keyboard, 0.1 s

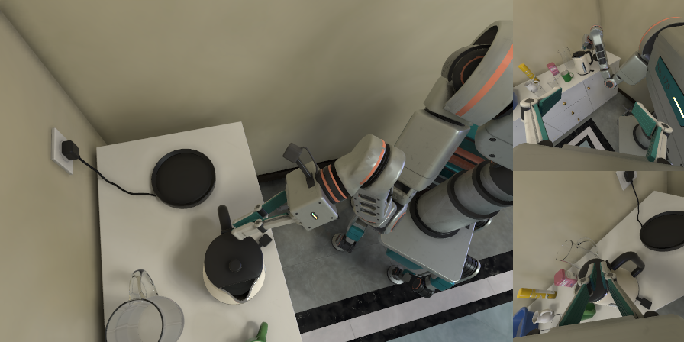R 9 574 142, -78 57 -26, 3 45 89, 11. L 681 384 31, -81 52 27, 47 30 83, 144. Camera 1621, 6 91 42, 100 -6 0

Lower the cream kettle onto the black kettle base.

R> d3 f17 w15 e1 z35
